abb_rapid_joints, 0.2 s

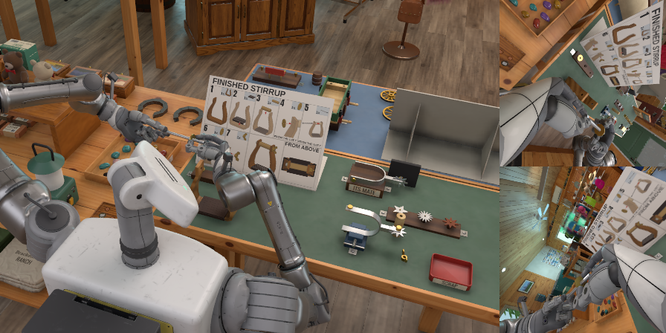R joints 37 11 -23 120 -157 54 -67, 572 138 290, 18 98 9, 97 -16 -17, 9, tips 17 33 122, 19 70 124, 7 48 73, -11 45 64. L joints 97 91 -93 113 154 -43 93, 581 229 288, 0 -100 0, -35 0 94, 0, tips 17 -40 133, 17 -63 135, 7 -48 68, -11 -47 60. Torso joints 724. Base. Camera -523 -393 1183, 74 24 -63, 34 -94 3
T_ROB_R: MoveAbsJ [36.6,11.0,-22.7,119.7,-157.3,54.2,-67.2], vmax, fine, tool0;
T_ROB_R: g_MoveTo 9.4;
T_ROB_R: Set_thumb [16.8,33.0,122.4];
T_ROB_R: Set_index [18.7,69.6,123.6];
T_ROB_R: Set_middle [6.9,47.5,72.5];
T_ROB_R: Set_ring [-10.7,44.8,64.3];
T_ROB_L: MoveAbsJ [96.8,91.2,-93.5,112.8,154.1,-42.9,92.9], vmax, fine, tool0;
T_ROB_L: g_MoveTo 0.0;
T_ROB_L: Set_thumb [17.0,-40.5,132.9];
T_ROB_L: Set_index [17.3,-62.5,134.9];
T_ROB_L: Set_middle [7.2,-48.3,68.3];
T_ROB_L: Set_ring [-10.8,-46.8,60.2];
Set_torso [723.5];
Set_base [0.0,0.0,0.0];

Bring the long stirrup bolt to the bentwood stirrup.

T_ROB_R: g_MoveTo 0.0;
T_ROB_R: Set_thumb [16.3,35.0,121.9];
T_ROB_R: Set_index [18.7,67.1,122.6];
T_ROB_R: Set_middle [6.9,47.9,72.9];
T_ROB_R: Set_ring [-10.7,44.8,64.5];
T_ROB_L: MoveAbsJ [96.8,91.2,-93.4,112.8,154.1,-42.9,92.8], vmax, fine, tool0;
T_ROB_L: Set_thumb [20.0,-79.5,111.9];
T_ROB_L: Set_index [27.3,-17.7,105.1];
T_ROB_L: Set_middle [7.1,-47.8,68.6];
T_ROB_L: Set_ring [-10.8,-46.8,60.3];
